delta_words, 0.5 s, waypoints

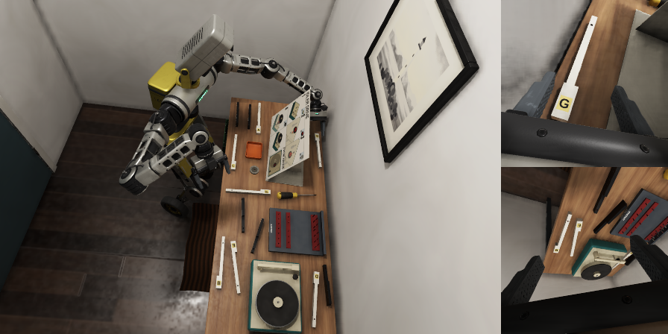R -17 1089 595, 29 91 -31, 84 -9 54, 110. L 512 1352 1045, 8 56 -82, -99 0 -10, 72. Base. Camera 1404, 10 85 51, 99 -11 0

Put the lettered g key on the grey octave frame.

R right 0 L down 29 tipaway 0 B500500500
